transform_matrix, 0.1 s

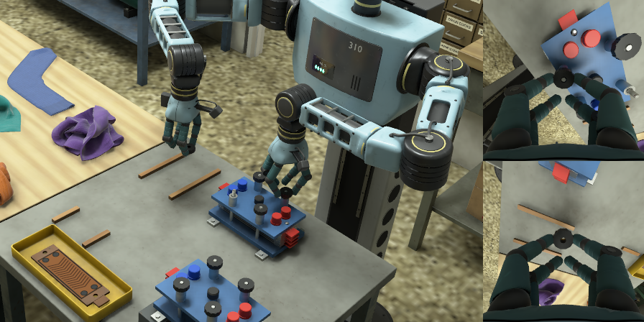R 436 -187 146, -1 0 -100, 92 38 -1, 23, tips 19 -20 131, 19 19 131, -19 9 128, -19 -9 128. L 337 45 110, 0 0 -100, 88 -48 0, 24, tips 19 20 131, 19 -20 131, -19 -11 129, -19 11 129. Base. Camera 1441 819 1125, -63 -52 -58, -68 73 9
right matrix: -0.383 0.924 -0.007 0.436 0.924 0.383 -0.003 -0.187 0.000 -0.008 -1.000 0.146; gripper: 0.023; thumb: 0.019 -0.020 0.131; index: 0.019 0.019 0.131; middle: -0.019 0.009 0.128; ring: -0.019 -0.009 0.128
left matrix: 0.483 0.876 0.002 0.337 0.876 -0.483 0.003 0.045 0.004 0.001 -1.000 0.110; gripper: 0.024; thumb: 0.019 0.020 0.131; index: 0.019 -0.020 0.131; middle: -0.019 -0.011 0.129; ring: -0.019 0.011 0.129
base: 0.000 0.000 0.000

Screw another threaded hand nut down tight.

right matrix: -0.383 0.924 -0.008 0.437 0.924 0.383 -0.004 -0.186 0.000 -0.008 -1.000 0.146; gripper: 0.008; thumb: 0.019 -0.014 0.129; index: 0.022 0.008 0.127; middle: -0.019 0.011 0.128; ring: -0.019 -0.011 0.128
left matrix: 0.909 0.417 0.003 0.329 0.417 -0.909 0.002 0.054 0.003 0.000 -1.000 0.110; gripper: 0.009; thumb: 0.019 0.012 0.129; index: 0.019 -0.009 0.127; middle: -0.019 -0.009 0.128; ring: -0.019 0.009 0.128
